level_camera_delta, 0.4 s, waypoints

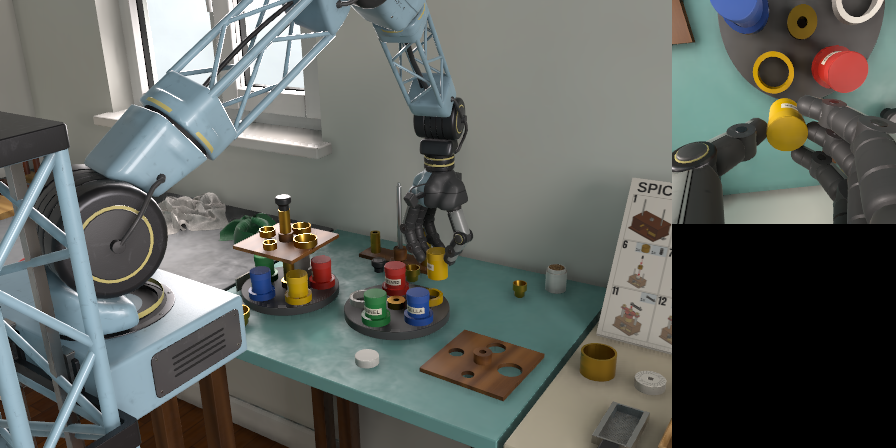R 178 607 1385, -1 100 1, -69 -1 73, 38, tips 0 -29 175, 30 22 176, 0 33 179, -30 20 176. Camera 713, -2 36 93, 100 5 0

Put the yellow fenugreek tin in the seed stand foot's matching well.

R484497471500425501485t500509498i500500500m500486496r500500500
